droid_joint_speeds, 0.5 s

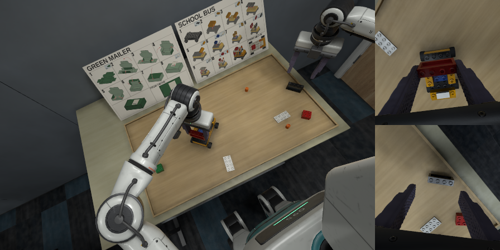R joints 115 62 -111 82 -79 93 76, 492 -429 133, 0 0 -100, -84 -54 0, 78. L joints 112 16 -106 79 113 -86 7, 502 61 145, 0 0 -100, 79 62 0, 63. Torso joints 283. Base. Camera 240 125 811, 42 -7 -90, -50 -85 -17

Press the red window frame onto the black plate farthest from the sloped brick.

[0.00, 0.00, 0.00, 0.00, 0.00, 0.00, 0.00, 0.39, -0.13, 0.02, -0.05, 0.08, -0.12, 0.13, 0.05, 0.59, 0.000, 0.000, 0.000, 0.000]
